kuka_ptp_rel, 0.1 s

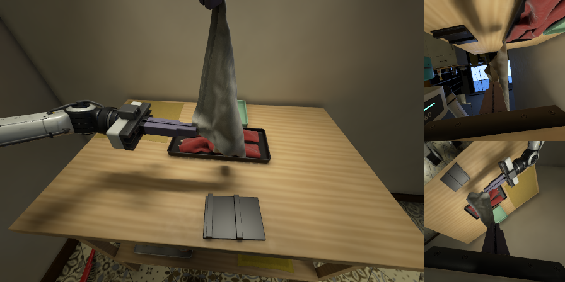R joints 152 1 -102 67 123 -91 109, 447 40 436, 52 2 -85, 60 71 38, 2. L joints 91 64 -105 103 4 50 75, 447 85 194, 2 -100 -7, 100 2 0, 2. Torso joints 315. Base. Head 6 43. Camera 152 8 439, 73 7 -68, 10 -100 0

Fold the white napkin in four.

R: GRIP(0.0)
L: GRIP(0.0)
